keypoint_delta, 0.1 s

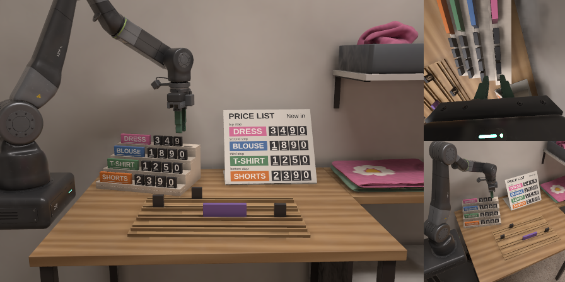R -105 244 1377, 0 100 1, 29 -1 96, 24. Base. Camera 1225, 0 20 98, 100 1 0

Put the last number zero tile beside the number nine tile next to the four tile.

R524492468495499502503499498 B500500500
